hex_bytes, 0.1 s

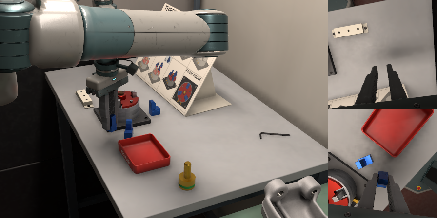R -152 677 1147, 0 100 0, -58 0 -81, 23. L -206 589 1547, 0 100 0, -39 0 92, 22. Base. Camera 735, 1 48 88, 100 -1 0

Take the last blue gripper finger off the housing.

7F780B853800800800FFF800800800800800800D39800800800
